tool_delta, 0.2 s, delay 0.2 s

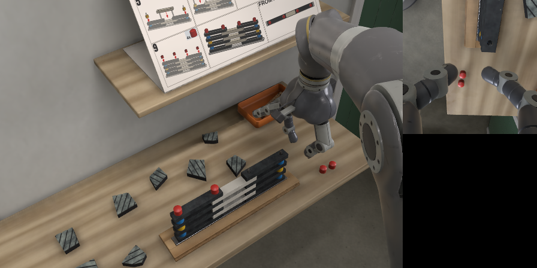R 188 689 631, -1 100 1, -55 -2 84, 30, tips 0 -28 176, 30 125 157, 0 26 178, -30 124 157. Base. Camera 847, -4 72 70, 100 6 0

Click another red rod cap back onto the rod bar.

R428489551500500500501t500499499i500500500m500500500r500500500 B500500500
